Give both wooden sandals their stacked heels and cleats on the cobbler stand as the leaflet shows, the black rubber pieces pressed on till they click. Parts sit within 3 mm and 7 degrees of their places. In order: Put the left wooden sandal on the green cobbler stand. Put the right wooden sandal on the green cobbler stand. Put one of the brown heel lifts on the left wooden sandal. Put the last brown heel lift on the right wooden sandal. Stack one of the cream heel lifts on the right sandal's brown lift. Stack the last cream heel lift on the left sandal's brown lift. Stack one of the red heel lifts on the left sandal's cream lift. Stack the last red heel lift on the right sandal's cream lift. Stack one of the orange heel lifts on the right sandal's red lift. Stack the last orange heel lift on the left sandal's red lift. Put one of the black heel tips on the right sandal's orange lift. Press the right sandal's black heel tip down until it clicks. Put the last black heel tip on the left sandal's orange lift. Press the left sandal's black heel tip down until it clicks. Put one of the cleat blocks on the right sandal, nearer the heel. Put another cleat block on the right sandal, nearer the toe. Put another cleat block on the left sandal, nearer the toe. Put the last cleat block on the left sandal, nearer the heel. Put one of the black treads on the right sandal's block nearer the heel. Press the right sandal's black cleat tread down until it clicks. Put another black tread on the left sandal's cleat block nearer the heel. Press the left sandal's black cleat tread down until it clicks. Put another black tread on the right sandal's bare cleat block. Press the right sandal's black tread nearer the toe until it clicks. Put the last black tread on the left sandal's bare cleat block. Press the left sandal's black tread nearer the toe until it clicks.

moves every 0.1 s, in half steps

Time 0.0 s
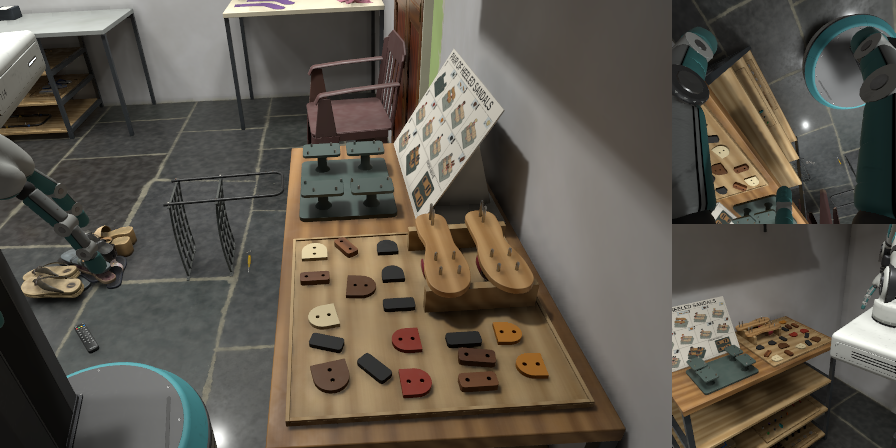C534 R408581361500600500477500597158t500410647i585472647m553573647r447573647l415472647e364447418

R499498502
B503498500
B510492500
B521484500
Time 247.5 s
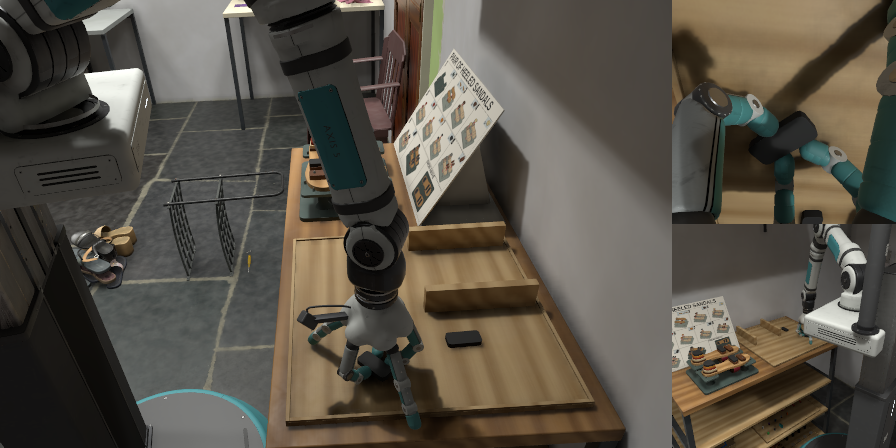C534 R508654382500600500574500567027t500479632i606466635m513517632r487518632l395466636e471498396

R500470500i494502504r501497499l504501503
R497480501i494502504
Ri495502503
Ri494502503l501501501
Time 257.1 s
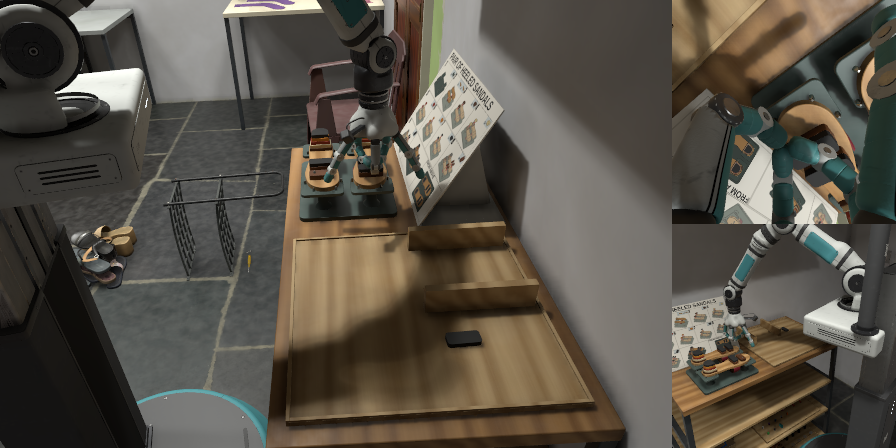C534 R516630492500600500499500600010t500487630i601467639m508511630r492511630l401468641e460488460

R524490377500498500500t500485503i511497491m508512503r492512503l490497492
R528494375i508498493l489496491
R530498376500498500500r497504501
R532500377
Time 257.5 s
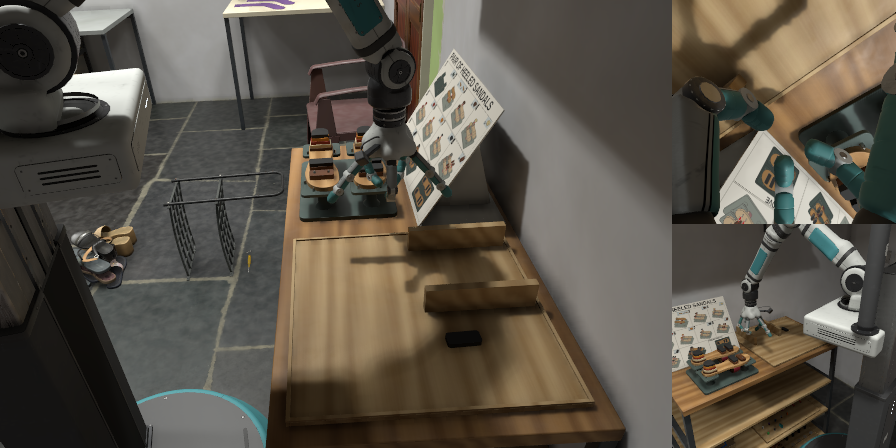C534 R521628466500600501497499600038t500473633i612464630m516522633r484522633l388464630e463484446

R533502378498498499500
R535506379
R538510378498498499500
R539512379
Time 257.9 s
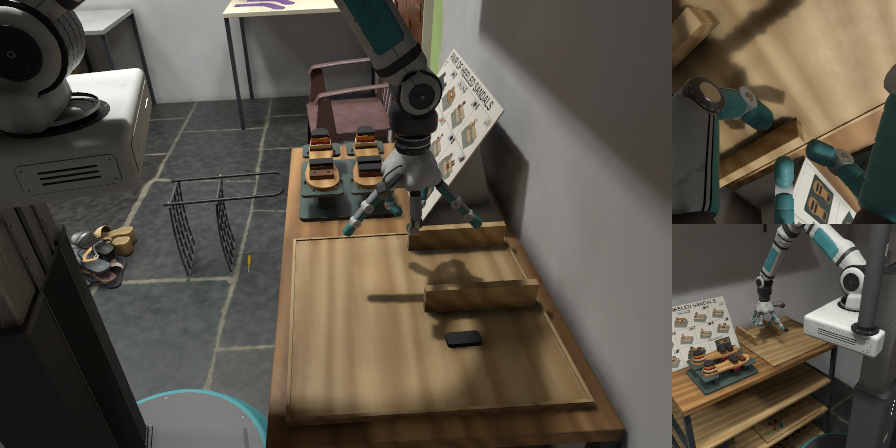C534 R529630440500600501496499600039t500472633i613464629m516522633r484522633l387463629e468486432

R538514381498498499500
R540520382
R541526385500498500500
R542534387
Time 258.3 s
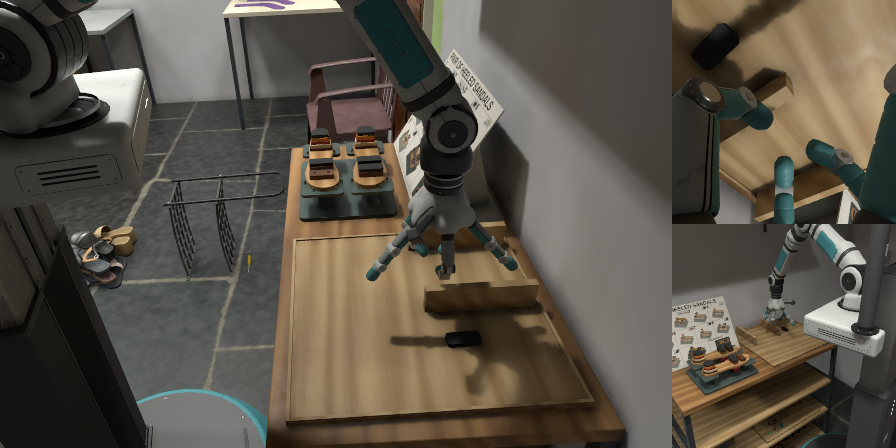C534 R537634415500600501494499600039t500472633i613464629m516522633r484522633l387463629e473493418

R538544397498498499500
R532556414
R523558442
R510550471
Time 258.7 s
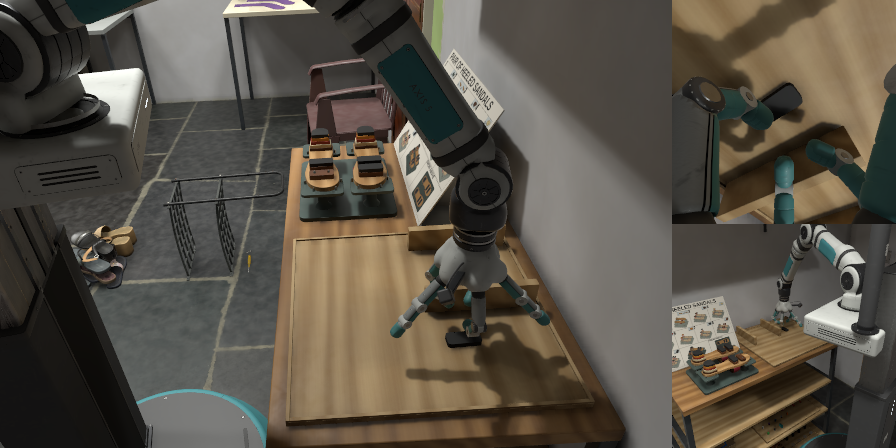C534 R544646397500600501493499600039t500472633i613464629m516522633r484522633l387463629e478506408

R502534492
R499516502
R499502502
hold
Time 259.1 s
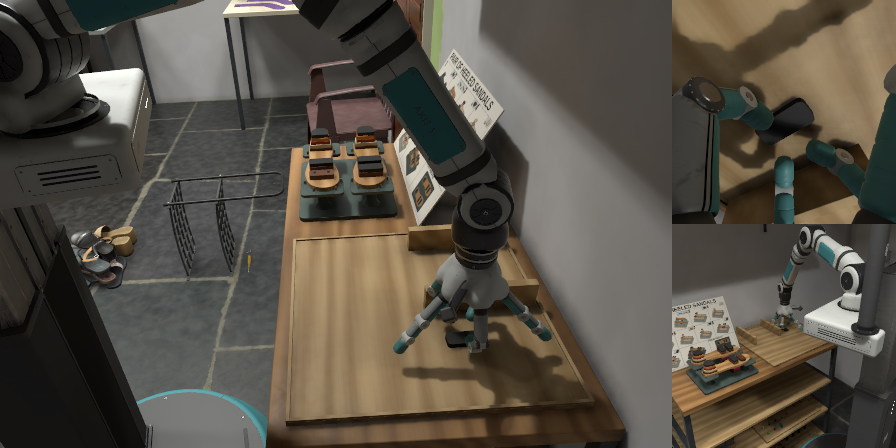C534 R545650395500600500493500600039t500472633i613464629m516522633r484522633l387463629e479510407

hold
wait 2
R498498503
hold
hold
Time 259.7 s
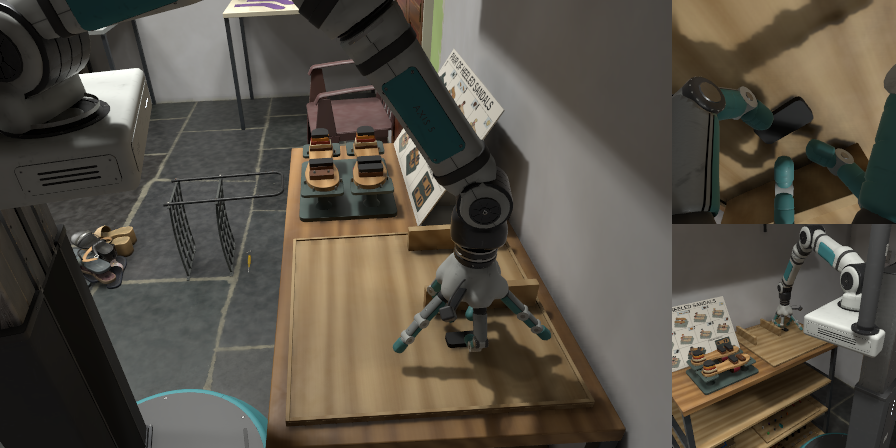C534 R545650396500600500493500600039t500472633i613464629m516522633r484522633l387463629e479510408

hold
R497512501
R496526500t500503500m499498500r501498500
R496530500t500506500m497496500r503496500
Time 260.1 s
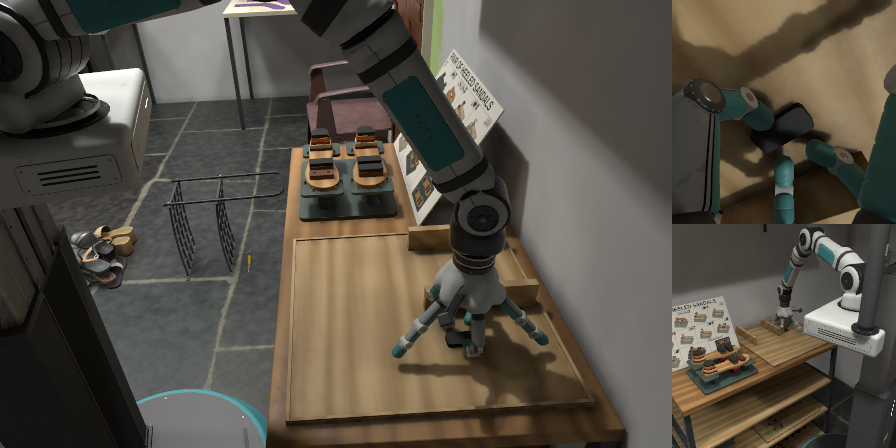C534 R545654396500600500493500600037t500474633i613464629m516522633r484522633l387463629e480512408

R498522499m497496500r503496500
R498512499t500505500m497496500r503496500
Rt500505500m497496500r503496500
Rt500499500m499498500r501498500
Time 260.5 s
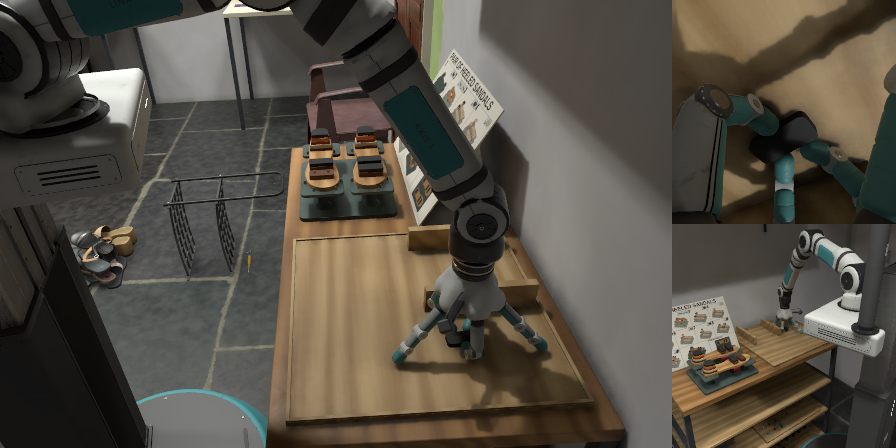C534 R545656396500600500493500600028t500479633i613464629m513518633r487518633l387463629e481515407

Rt500501498i499500501m499498498r501498498l501500501
Rt500502497i494502505m499497497r502497497l504501504
R497498501m499498498r501498498l507502506
R497490501t500504498i494502505r501498499l507503506
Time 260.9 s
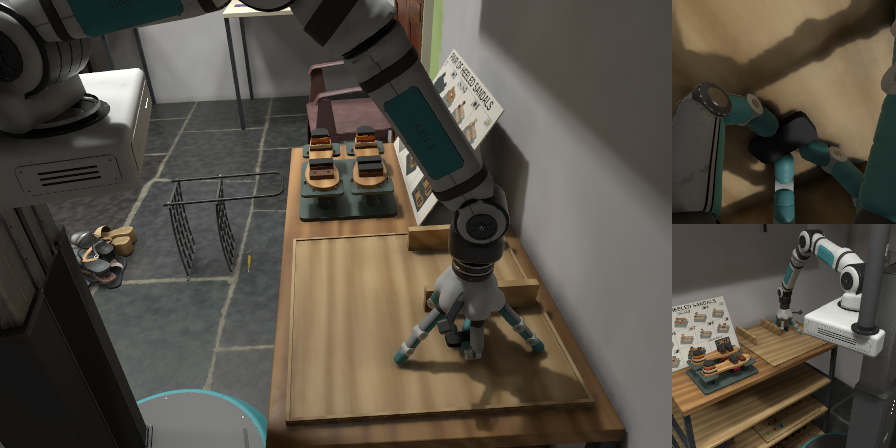C534 R545656396500600500493500600027t500479632i608465633m513517632r488517632l392464633e481515407

R498482499t500503499i494502505l506502505
R500474500i494502505l506502505
R500470500i494502504l506502505
R497480501i494502504l504501503
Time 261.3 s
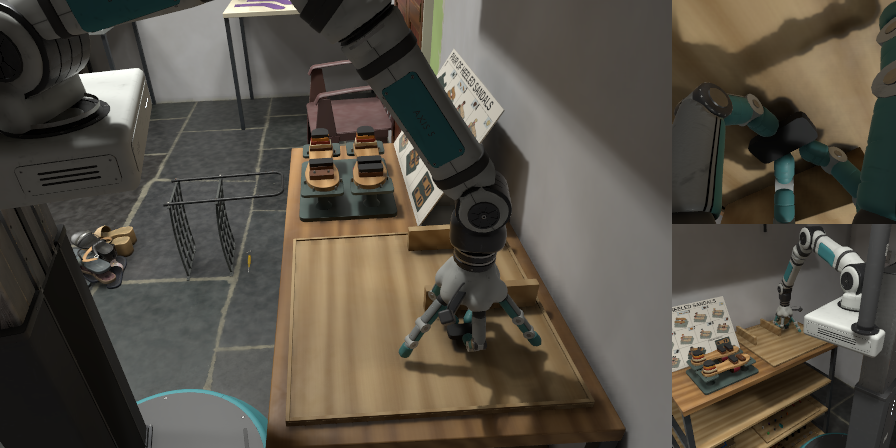C534 R545651396501600500493500600027t500479632i601467638m512518632r488518632l398467639e480511408

R497492501i494502504l501500500
Ri493502504
hold
R497496501
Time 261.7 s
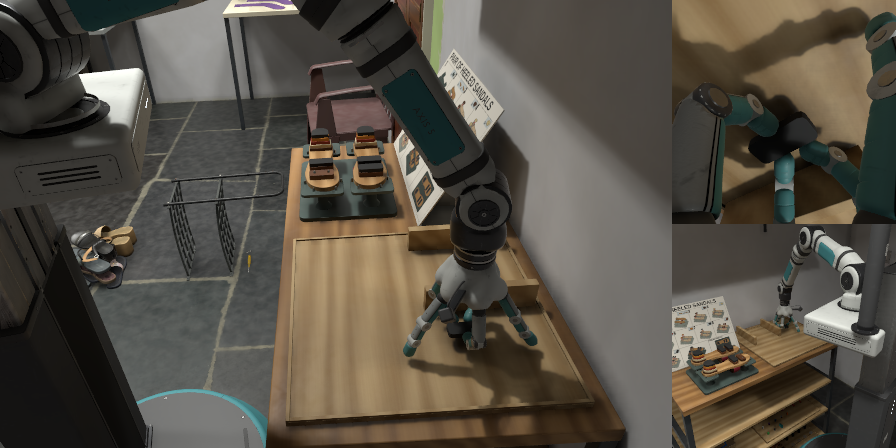C534 R545651396500600500493500600027t500479632i595469642m512518632r488518632l402468641e480511408

R496482502
R492466509
R483448529502500501500
R469440552
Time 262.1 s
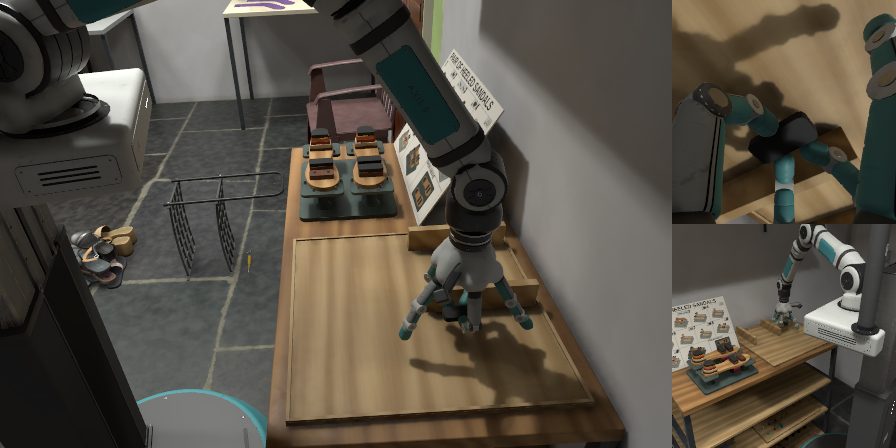C534 R542643400500600501493499600027t500479632i594470643m512518632r488518632l403468642e478505409

R458442575504500500500
R447450592
R442460601504500500500
R442468605506502501500
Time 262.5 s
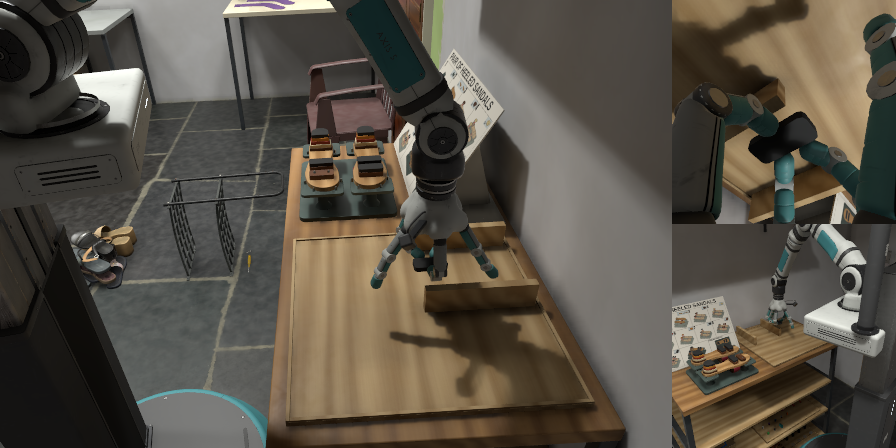C534 R532634420501600503494497600027t500479632i594470643m512518632r488518632l403468642e471490419

R442474605506502501500
R440478604506500501500
R440482604506500501500
R439486606506500501500
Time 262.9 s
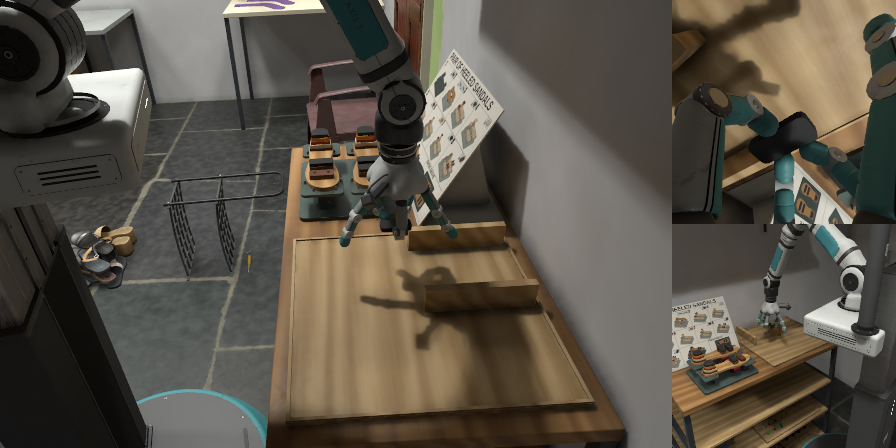C534 R520630443500600507494493600027t500479632i594470643m512518632r488518632l403468642e465482430

R441488607506500501500
R439490606506500501500
R440492604506500501500
R440496604506500501500
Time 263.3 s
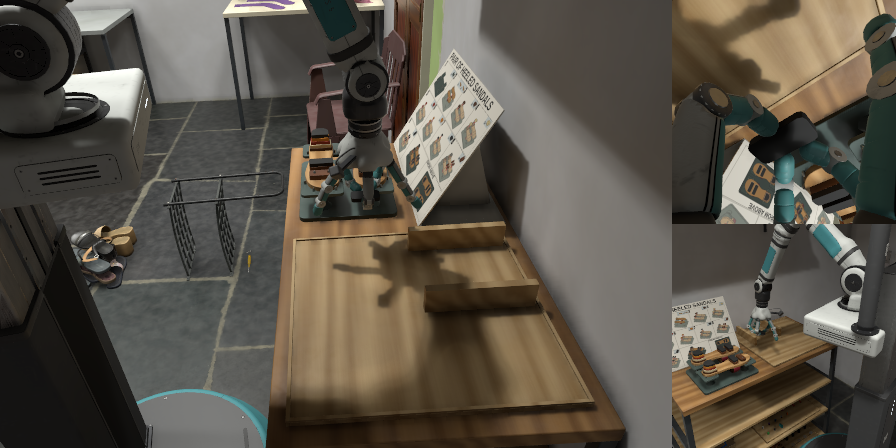C534 R507628467500599510495490599027t500479632i594470643m512518632r488518632l403468642e459478442

R442498605507502500500m500497499r501497498
R439500606507502500500
R439502606506500501500
R441506602506500501500
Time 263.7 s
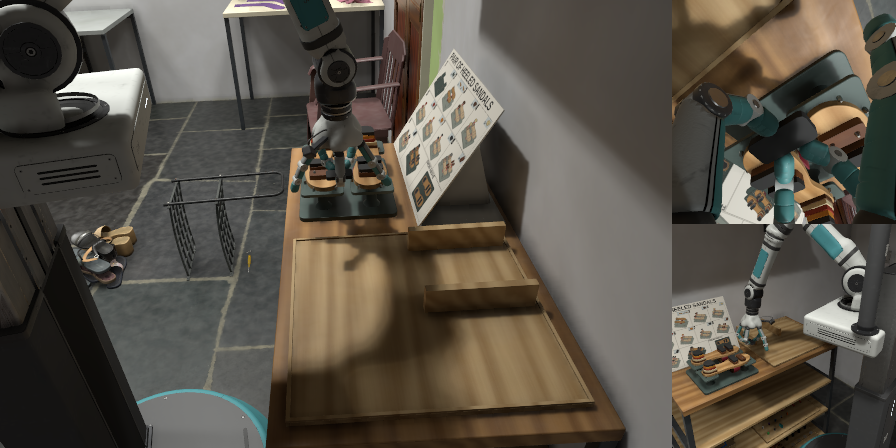C534 R495629490500599514495486599027t500479632i594470643m513517632r488517632l403468642e453477455

R446510594506500501500
R455514580506500501500
R468516558
R480516534
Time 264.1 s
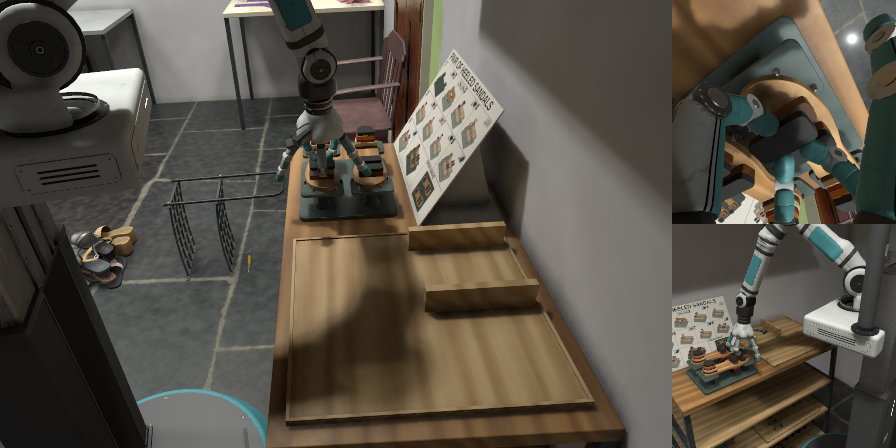C534 R487632505499599516496484599027t500479632i594470643m513517632r488517632l403468642e450480465

R492508514503500499500
hold
R499498497
hold
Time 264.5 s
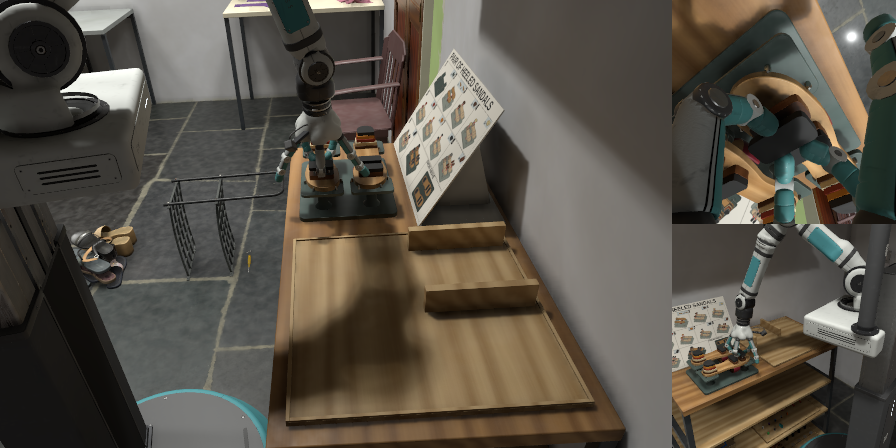C534 R486633507500599517496483598027t500479632i594470643m513517632r488517632l403468642e450481466

hold
hold
R498498496
R499498495
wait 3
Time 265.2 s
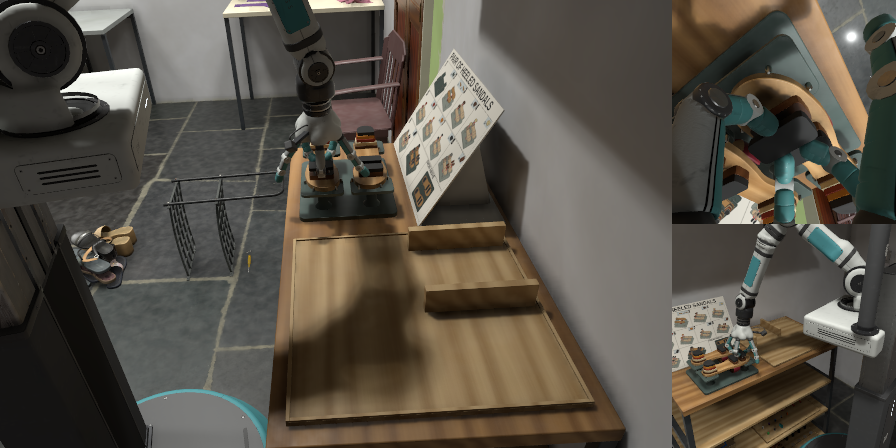C534 R486633507500598517496483598027t500479632i594470643m513517632r488517632l403468642e450481466

R499506497500502500500
R499514497500504500500
R499512497r500496499
hold
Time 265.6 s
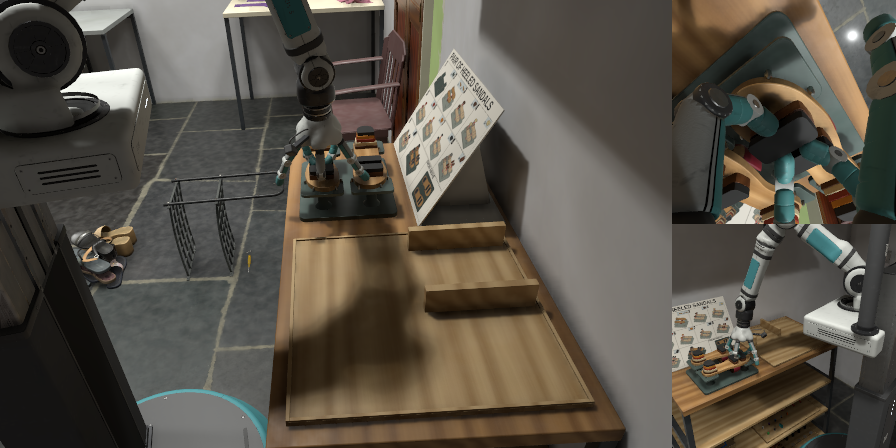C534 R487635507500599517498483598027t500479632i594470643m513518632r488518632l403468642e451483467

hold
Rt500502499m499498499r500497499l496499497
Rt500501499m500499499r500499499l499500499
Rt500499500m501500500r500500499l499500500
